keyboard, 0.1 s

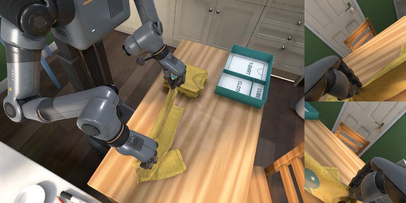R -28 569 218, 1 100 0, 95 -1 -32, 0, tips 16 37 124, 24 52 125, 6 53 126, -13 48 121. L 76 567 506, 0 100 -1, -94 1 34, 0, tips 13 -42 123, 24 -50 125, 6 -54 126, -13 -47 120. Base. Camera 1541, -1 80 60, 100 1 0

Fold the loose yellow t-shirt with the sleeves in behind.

R> d6 f6 s2 i1 j2 L> d7 f6 s2 i1 j2
